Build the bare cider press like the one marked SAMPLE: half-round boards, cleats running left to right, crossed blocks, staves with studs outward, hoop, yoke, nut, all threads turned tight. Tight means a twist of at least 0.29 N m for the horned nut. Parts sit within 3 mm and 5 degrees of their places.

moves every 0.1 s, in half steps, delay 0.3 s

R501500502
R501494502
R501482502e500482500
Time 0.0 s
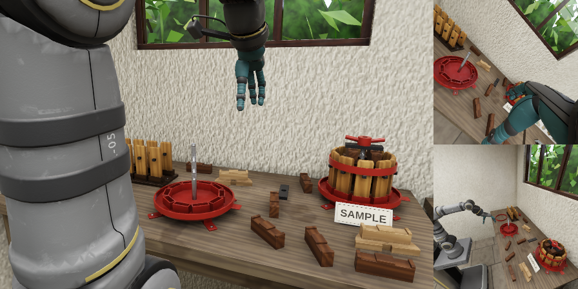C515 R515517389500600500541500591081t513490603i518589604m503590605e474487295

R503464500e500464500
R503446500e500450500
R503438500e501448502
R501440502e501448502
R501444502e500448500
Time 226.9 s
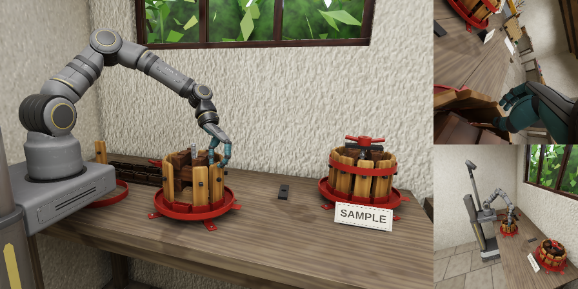C515 R500569451480595475577500436022t512521605i520556606m505556605e417486476

R470468566502476506500
R456478578502472506500
R438484591502466506500
R414494606502458506500
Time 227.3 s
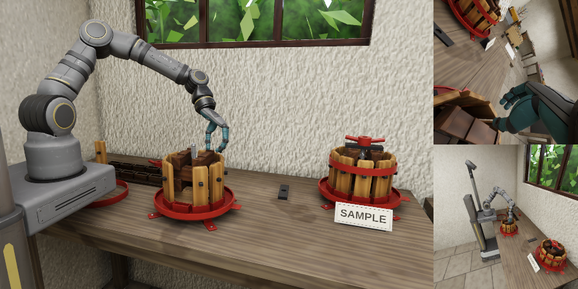C515 R497557458481595475582501442027t512520605i520559606m505559606e412481473

R395502614504452507500
R378512616504448507500e432470464
R373516613502448506500
R366522608502448506500
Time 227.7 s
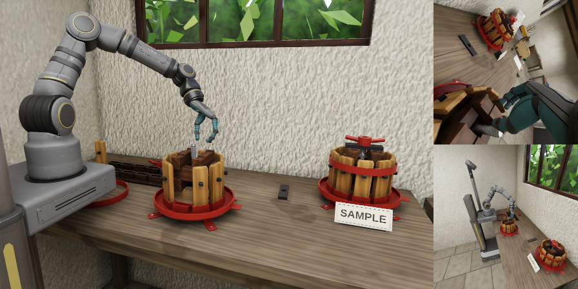C515 R489554470482595473590504456027t512519605i520559606m505559606e403476470

R365524604504448505500
R362526601504446505500
R361526599504446505500
R358526596504444505500
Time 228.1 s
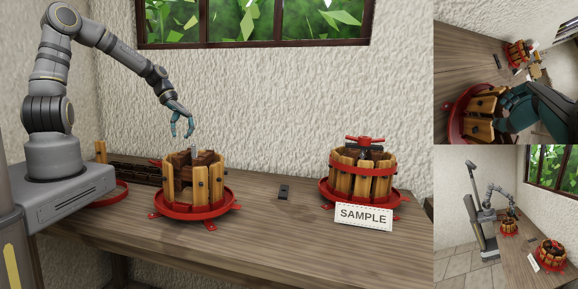C515 R466557492489595469599508490027t512519605i520559606m505559606e392472463

R357526592507444505500
R357526589508442503500
R355524586510442505500
R352522583511438506500
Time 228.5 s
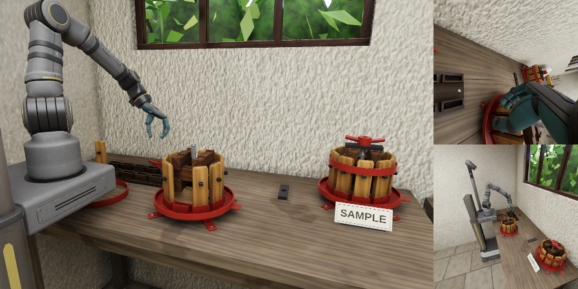C515 R442561510497595469597510522027t512519605i520559606m505559606e386470459

R350518577515436508500
R349510564520432511500
R354504552526430515500
R373496536526434517500
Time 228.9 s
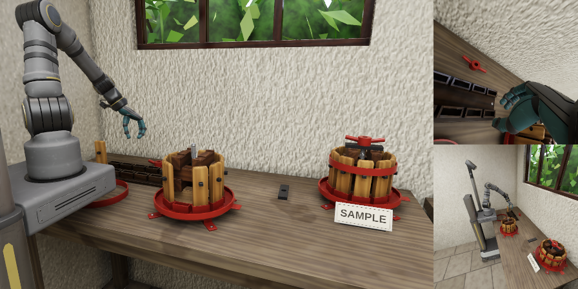C515 R416566525506596474583510555027t512519605i520559606m505559606e380471459

R396496521526442517500
R431504509519458516500
R459516501513474512500
R483516499
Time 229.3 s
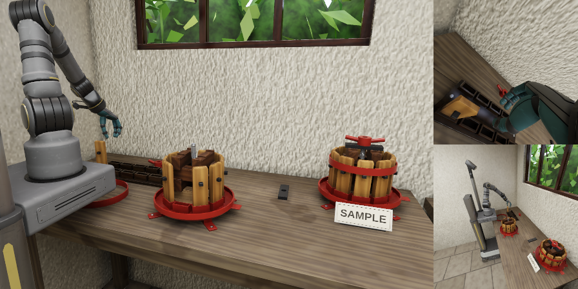C515 R391567536506599490553505585027t512519605i520559606m505559606e378470455

R494510500503496503500
hold
hold
hold
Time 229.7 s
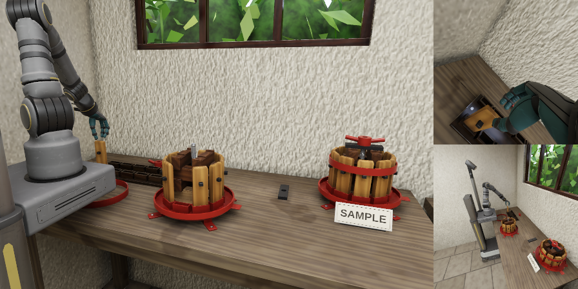C515 R381569537500600500535500594027t512519605i520559606m505559606e378469454

hold
R504498502
hold
R504498502
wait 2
